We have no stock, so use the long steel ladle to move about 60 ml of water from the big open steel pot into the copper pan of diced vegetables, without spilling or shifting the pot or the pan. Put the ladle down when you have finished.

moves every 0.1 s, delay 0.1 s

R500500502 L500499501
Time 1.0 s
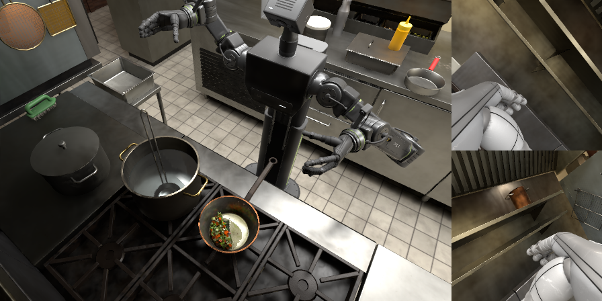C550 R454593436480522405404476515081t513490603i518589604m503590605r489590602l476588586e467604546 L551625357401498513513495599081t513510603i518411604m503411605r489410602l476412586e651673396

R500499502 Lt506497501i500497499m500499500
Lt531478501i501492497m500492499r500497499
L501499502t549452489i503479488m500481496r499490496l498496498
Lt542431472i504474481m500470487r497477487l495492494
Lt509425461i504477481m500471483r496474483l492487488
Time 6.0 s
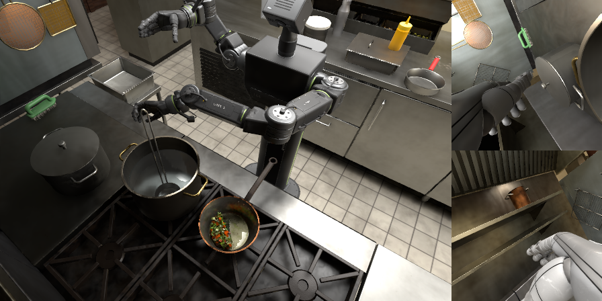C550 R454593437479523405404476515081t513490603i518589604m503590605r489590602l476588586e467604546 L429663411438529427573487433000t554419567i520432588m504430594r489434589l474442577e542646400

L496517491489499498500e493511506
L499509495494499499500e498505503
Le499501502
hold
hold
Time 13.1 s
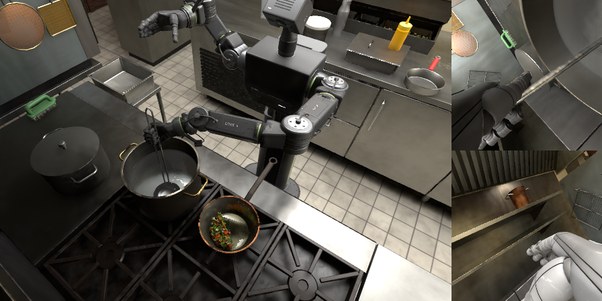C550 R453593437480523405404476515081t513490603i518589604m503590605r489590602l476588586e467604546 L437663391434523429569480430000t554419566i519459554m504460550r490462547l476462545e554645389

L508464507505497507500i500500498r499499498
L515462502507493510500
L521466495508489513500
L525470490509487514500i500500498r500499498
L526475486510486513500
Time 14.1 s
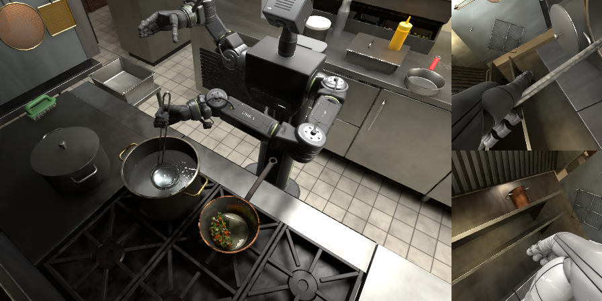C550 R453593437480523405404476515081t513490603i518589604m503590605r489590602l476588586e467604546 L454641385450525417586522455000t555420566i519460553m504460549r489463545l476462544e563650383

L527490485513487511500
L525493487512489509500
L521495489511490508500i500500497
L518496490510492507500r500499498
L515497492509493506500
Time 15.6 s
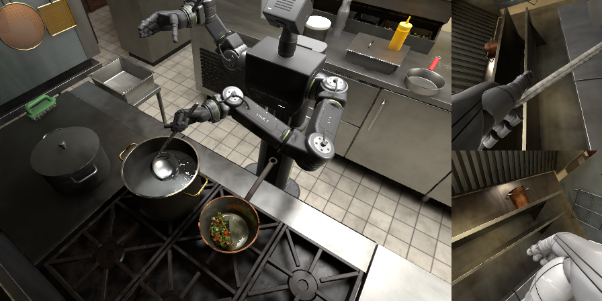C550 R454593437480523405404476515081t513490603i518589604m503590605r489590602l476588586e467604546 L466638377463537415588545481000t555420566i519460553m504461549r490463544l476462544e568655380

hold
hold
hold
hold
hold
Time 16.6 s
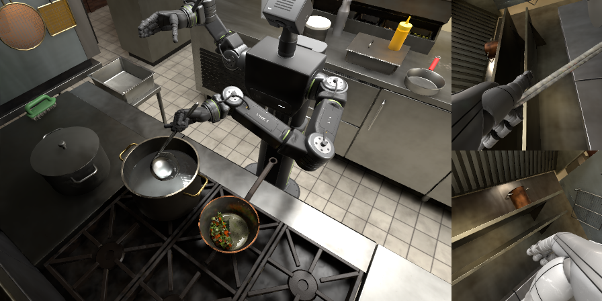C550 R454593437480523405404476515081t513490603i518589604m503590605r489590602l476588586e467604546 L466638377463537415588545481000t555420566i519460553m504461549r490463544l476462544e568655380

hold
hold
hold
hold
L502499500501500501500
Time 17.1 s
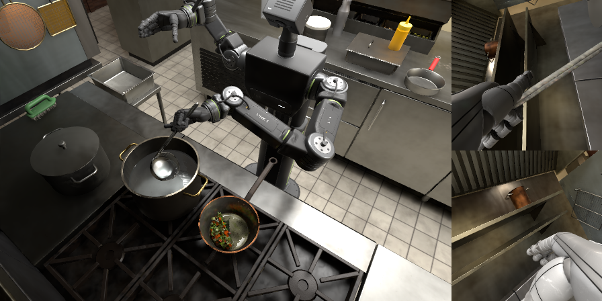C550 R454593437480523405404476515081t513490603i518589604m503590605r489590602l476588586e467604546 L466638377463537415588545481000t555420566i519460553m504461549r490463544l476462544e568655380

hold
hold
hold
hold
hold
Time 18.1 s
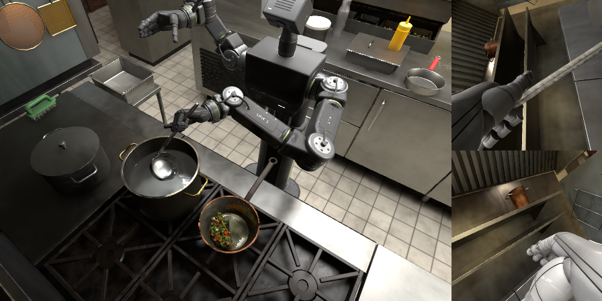C550 R454593437480523405404476515081t513490603i518589604m503590605r489590602l476588586e467604546 L466638377463538415588545481000t555420566i519460553m504461549r490463544l476462544e568655380

hold
hold
hold
hold
hold
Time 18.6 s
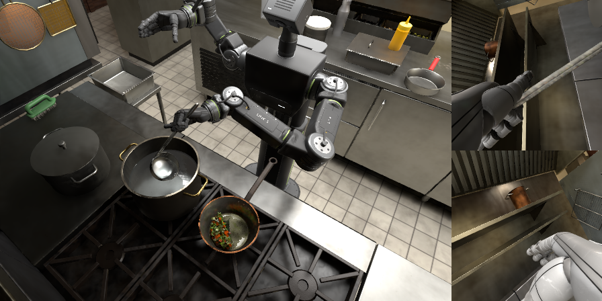C550 R454593437480523405404476515081t513490603i518589604m503590605r489590602l476588586e467604546 L466638377463538415588545481000t555420566i519460553m504461549r490463544l476462544e568655380

hold
hold
hold
hold
hold
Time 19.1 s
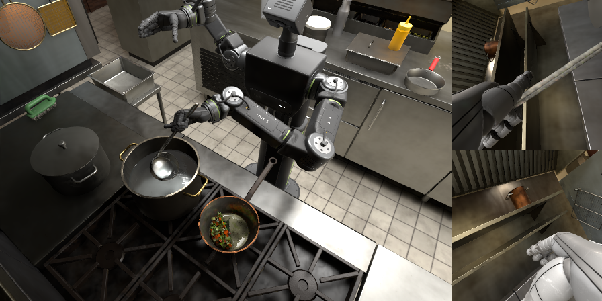C550 R454593437480523405404476515081t513490603i518589604m503590605r489590602l476588586e467604546 L466638377463538415588545481000t555420566i519460553m504461549r490463544l476462544e568655380

hold
hold
hold
hold
hold
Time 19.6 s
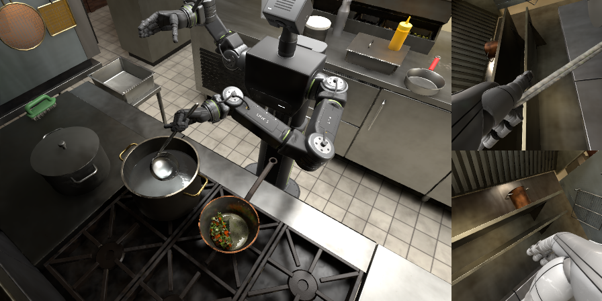C550 R454593437480523405404476515081t513490603i518589604m503590605r489590602l476588586e467604546 L466638377463538415588545481000t555420566i519460553m504461549r490463544l476462544e568655380

hold
hold
hold
hold
hold
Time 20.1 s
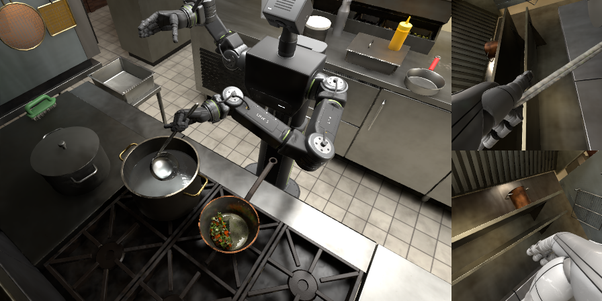C550 R454593437480523405404476515081t513490603i518589604m503590605r489590602l476588586e467604546 L466638377463538415588545481000t555420566i519460553m504461549r490463544l476462544e568655380

hold
hold
hold
hold
hold
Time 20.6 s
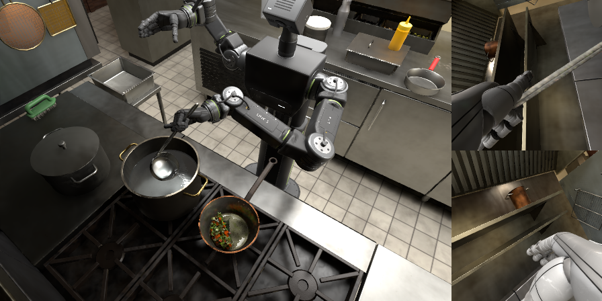C550 R454593437480523405404476515081t513490603i518589604m503590605r489590602l476588586e467604546 L466638377463538415588545481000t555420566i519460553m504461549r490463544l476462544e568655380

hold
hold
hold
hold
hold
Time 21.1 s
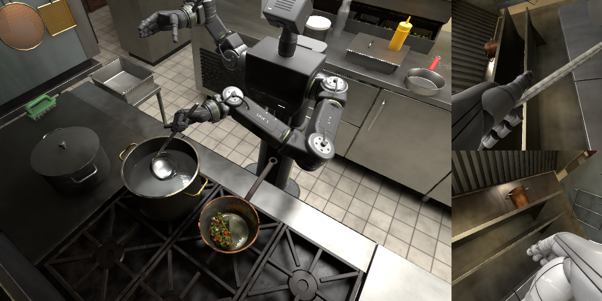C550 R454593437480523405404476515081t513490603i518589604m503590605r489590602l476588586e467604546 L466638377463538415588545481000t555420566i519460553m504461549r490463544l476462544e568655380

hold
hold
hold
hold
hold
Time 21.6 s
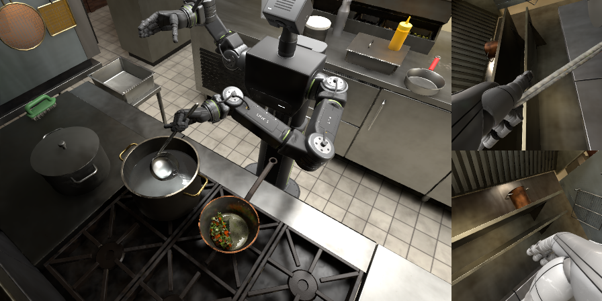C550 R454593437480523405404476515081t513490603i518589604m503590605r489590602l476588586e467604546 L466638377463538415588545481000t555420566i519460553m504461549r490463544l476462544e568655380

hold
hold
hold
hold
hold
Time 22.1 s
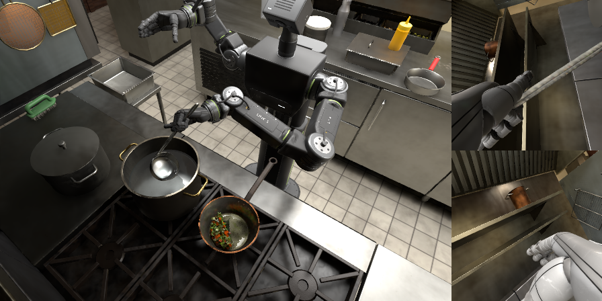C550 R454593437480523405404476515081t513490603i518589604m503590605r489590602l476588586e467604546 L466638377463538415588545482000t555420566i519460553m504461549r490463544l476462544e568655380

hold
hold
hold
hold
hold
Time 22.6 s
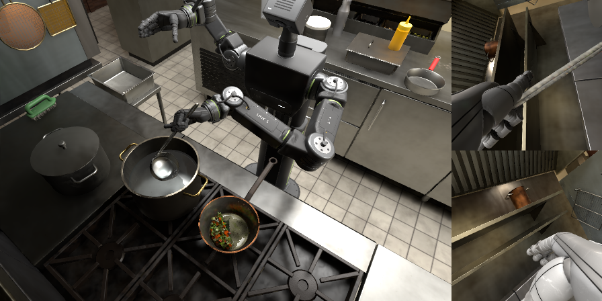C550 R454593437480523405404476515081t513490603i518589604m503590605r489590602l476588586e467604546 L466638377463538415588545481000t555420566i519460553m504461549r490463544l476462544e568655380

hold
hold
hold
hold
hold
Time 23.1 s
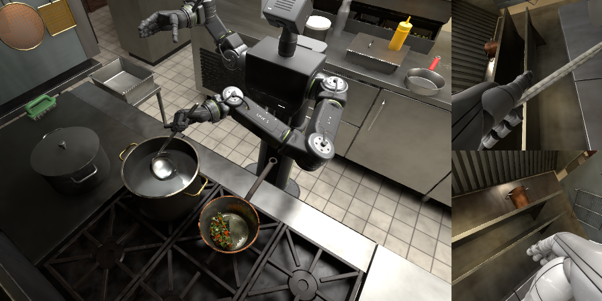C550 R454593437480523405404476515081t513490603i518589604m503590605r489590602l476588586e467604546 L466638377463538415588545482000t555420566i519460553m504461549r490463544l476462544e568655380

hold
hold
hold
hold
L500492503500500500500
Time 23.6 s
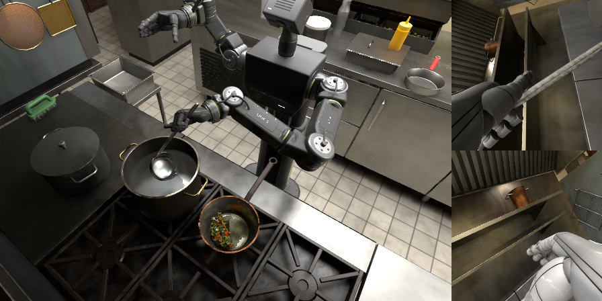C550 R454593437480523405404476515081t513490603i518589604m503590605r489590602l476588586e467604546 L466638377463538415588545482000t555420566i519460553m504461549r490463544l476462544e568655380

L496485504500499498500
L492476506499499496500
L488469509498499494500
L484459511496498492500e477460517
L481451511495498490500
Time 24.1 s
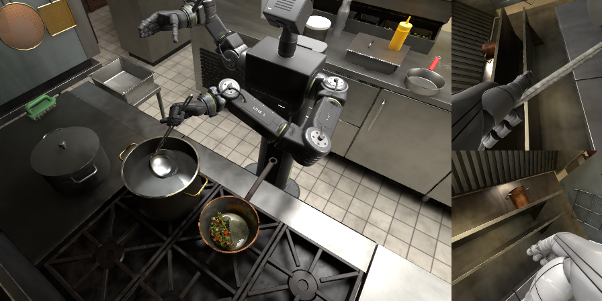C550 R454593437479523405404476515081t513490603i518589604m503590605r489590602l476588586e467604546 L463630379466538414590539482000t555420566i519460553m504461549r490463544l476462544e562646384

L484444507494500489500
L492441501493503488500
L512449487494508490500
L531461473496512493500
L547475461499515497500
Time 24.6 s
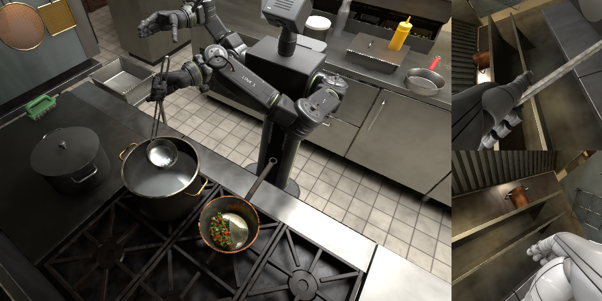C550 R453593437480522405404476515081t513490603i518589604m503590605r489590602l476588586e467604546 L459609378470535411595521476000t555420566i519460552m504461549r490463544l476462544e560630389

L554486456500516499500
L557495455502516501500
L556500457502515502500
L555505458503514502500
L554511458504514503500e551525484
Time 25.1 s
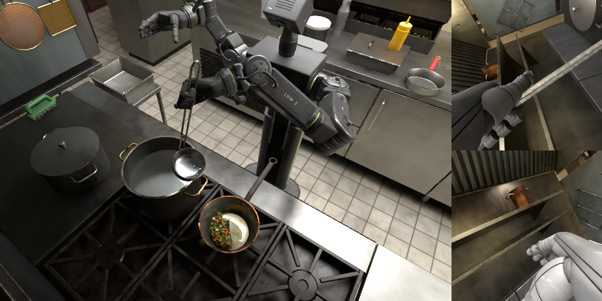C550 R454593436480523405404476515081t513490603i518589604m503590605r489590602l476588586e467604546 L480605360451535420587520455000t555420566i519460553m504461549r490463544l476462544e583638377

L552519457505513504500e548528488
L549526458506511504500
L542537462507509505500
L534546467508506505500
L525554472509504506500
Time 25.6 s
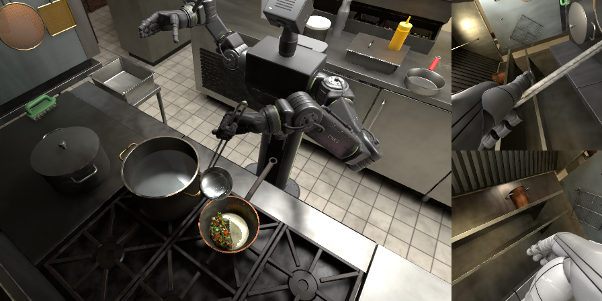C550 R454593436480523405404476515081t513490603i518589604m503590605r489590602l476588586e467604546 L500615343436537433577528442000t555420566i519460553m504461549r490463544l476462544e601652374

L520558475510502506500
L518558474512501506500
L519556471514500507500
L520548469516499508500e511530506
L520540467516499509500e506526506
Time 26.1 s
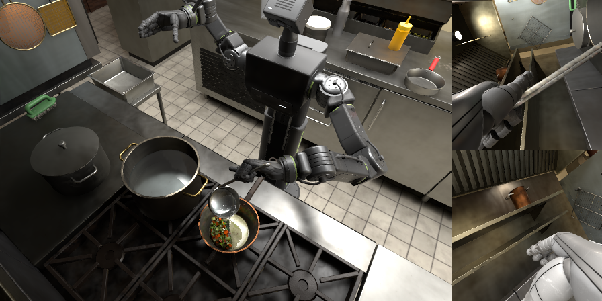C550 R454593436480523405404476515081t513490603i518589604m503590605r489590602l476588586e467604546 L508639331431541441572544446000t555420566i519460553m504461549r490463544l476462544e610669376

L520531468516500509500r500499498
L519525470516500509500
L518522471516500509500
L518522472516499509500
L517524473516499509500m500499498
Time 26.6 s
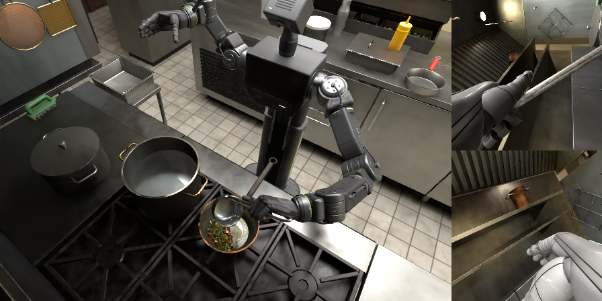C550 R454593436480523405404476515081t513490603i518589604m503590605r489590602l476588586e467604546 L516653317425544451565563458000t555420566i519461552m504461549r490463544l476462544e609677377

L517526474516499509500
L515525477515500508500m500498498
L513524480513500508500i501499497m500498497
L510520484511500506500
L507515489509499505500r500499498
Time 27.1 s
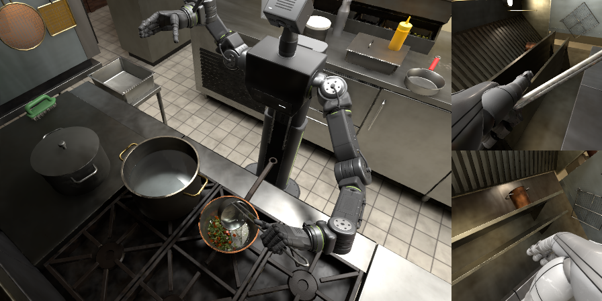C550 R454593436480523405404476515081t513490603i518589604m503590605r489590602l476588586e467604546 L522664307420544460556578473000t555420566i519462552m504463548r490463544l476462545e604681378

L505509494
hold
L501500501
L500499502502500500500
hold
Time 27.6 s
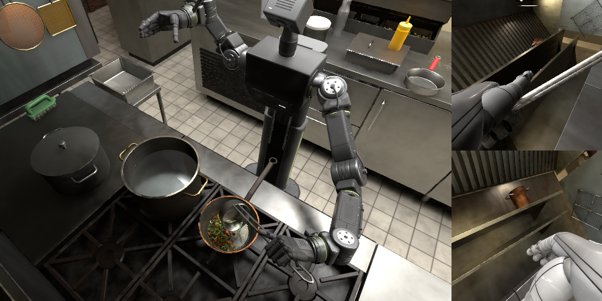C550 R454593436479523405404476515081t513490603i518589604m503590605r489590602l476588586e467604546 L523667304419544462554581477000t555420566i519462551m504463548r490464544l476462545e603682378

hold
L501498501
hold
hold
hold
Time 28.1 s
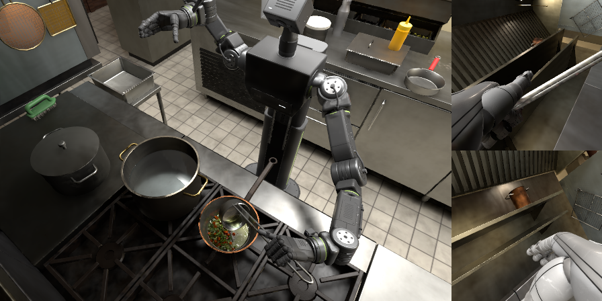C550 R454593436480523405404476515081t513490603i518589604m503590605r489590602l476588586e467604546 L523667304419544462555581478000t555420566i519462551m504463548r490464544l476462545e602682378

hold
hold
L500499503
hold
L500498503
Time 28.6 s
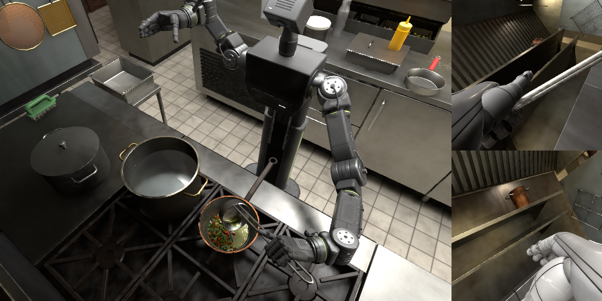C550 R454593436480523405404476515081t513490603i518589604m503590605r489590602l476588586e467604546 L523667304419544462555581478000t555420566i519462551m504463548r490464544l476462545e603682378

L500498502
hold
hold
hold
hold
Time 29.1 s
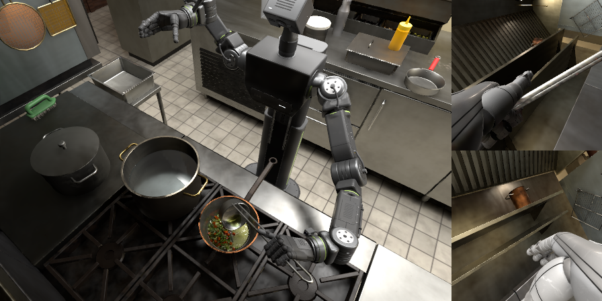C550 R454593436480523405404476515081t513490603i518589604m503590605r489590602l476588586e467604546 L523667304419544462555581478000t555420566i519462551m504463548r490464544l476462545e603682378

hold
L500491504500500500500
L498483506499500499500
L496472510496500497500e506488496
L494463513495500496500e508483495
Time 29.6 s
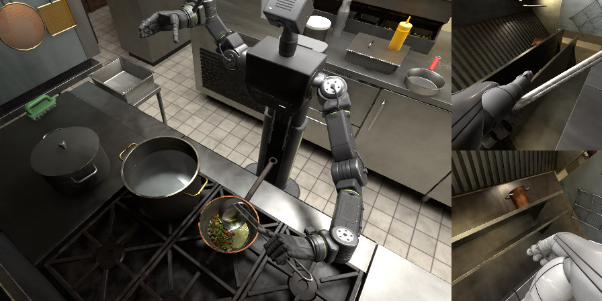C550 R454593436480523405404476515081t513490603i518589604m503590605r489590602l476588586e467604546 L522664305419545461555580476000t555420566i519462551m504463548r490464544l476462545e604680378

L492453517492500495500e508478494
L490446520491500495500e505474493
L488441523490500494500
L486440526489500494500
L484441529489500493500
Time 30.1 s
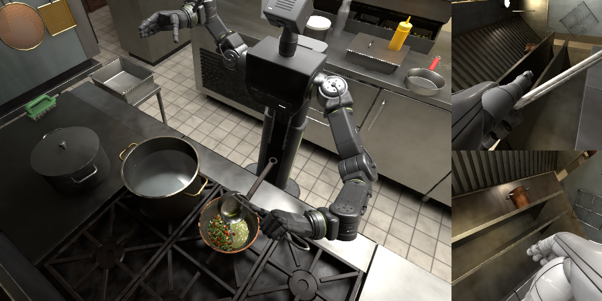C550 R454593436479523405404476515081t513490603i518589604m503590605r489590602l476588586e467604546 L517641313424545454563570465000t555420566i519462551m504463548r490464544l476462545e606669375

L480444532489500493500
L476447535489499494500
L472452538489498494500
L468458541489497494500e488469499
L464464543489496495500e485469499
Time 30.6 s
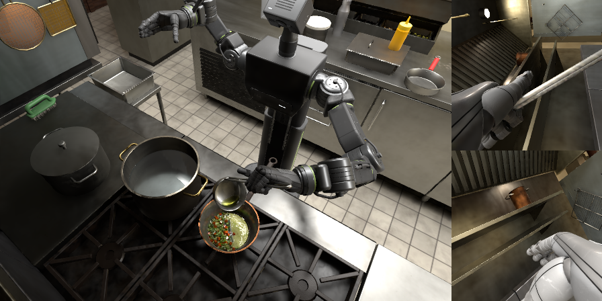C550 R454593436479523405404476515081t513490603i518589604m503590605r489590602l476588586e467604546 L508621326429544445569557455000t555419566i519462551m504463548r490464544l476462545e602656374

L461470545490496495500e483472501
L459474547490496496500e479474502
L458480548491495496500
L456483549491495497500
L455487549492494497500
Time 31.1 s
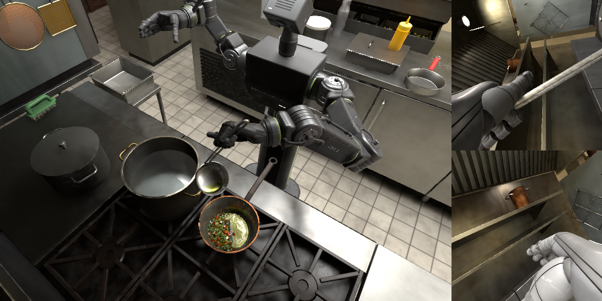C550 R454593436479523405404476515081t513490603i518589604m503590605r489590602l476588586e467604546 L491610344436539434576544452000t554419566i519462551m504463548r490464544l476462545e593644374

L455490549492494498500
L455494549491495498500
L455498548491495498500
L455503548491496498500
L456508547491497498500
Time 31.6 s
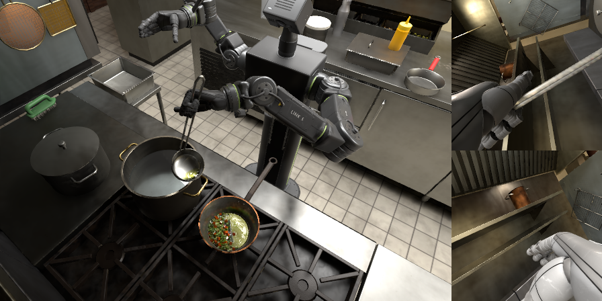C550 R454593437479523405404476515081t513490603i518589604m503590605r489590602l476588586e467604546 L471607364443532424582534453000t554419566i519462551m504463548r490464544l476462545e576638379

L457515546490498498500
L460523544489500497500
L465534538489503497500
L471544532490506496500
L479553523491509496500i500499497
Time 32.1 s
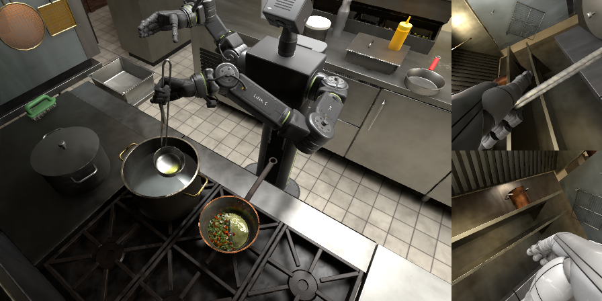C550 R453593437479522405404476515081t513490603i518589604m503590605r489590602l476588586e467604546 L453616382445522420583523449000t554419566i519462551m504463548r490464544l476462545e561642385

L485558516492510495500e496527498
L487560512492511493500e501523497
L486560510493510492500
L482555511493509490500
L478550510493507488500
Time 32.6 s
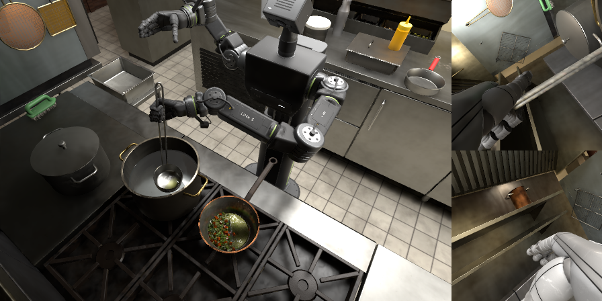C550 R454593436480523405404476515081t513490603i518589604m503590605r489590602l476588586e467604546 L445641389436518426576509436000t554419566i519462551m504463548r490464544l476462544e559652385

L476541509493505487500
L477535507493502487500
L481529506494501489500
L486526504496500491500
L492522503498500494500
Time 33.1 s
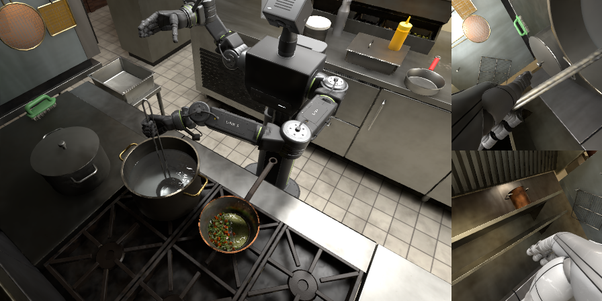C550 R453593437479522405404476515081t513490603i518589604m503590605r489590602l476588586e467604546 L435658392435521427573489432000t554419566i519462551m504463548r490464543l476462544e551651391

L498517502
L501511502
L502504501499500499500
hold
hold
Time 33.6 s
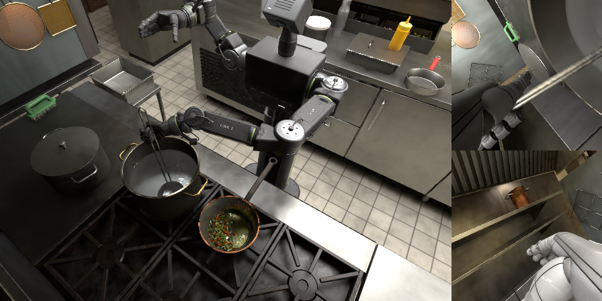C550 R454593437480523405404476515081t513490603i518589604m503590605r489590602l476588586e467604546 L433665393436523426572485433000t554419566i519462551m504463548r490464543l476462544e549653392

L502499501
hold
hold
L502499500499500500500
hold
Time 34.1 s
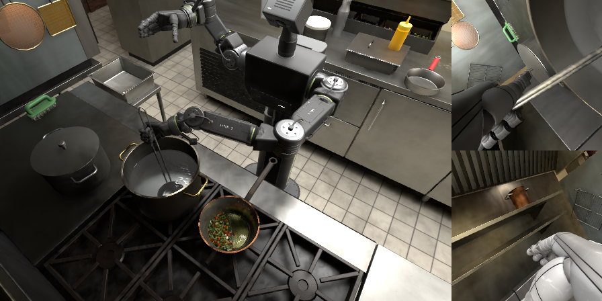C550 R454593437480522405404476515081t513490603i518589604m503590605r489590602l476588586e467604546 L433665393436523426572484433000t554419566i519462551m504463548r490464543l476462544e549653392

hold
L502498501
hold
hold
hold
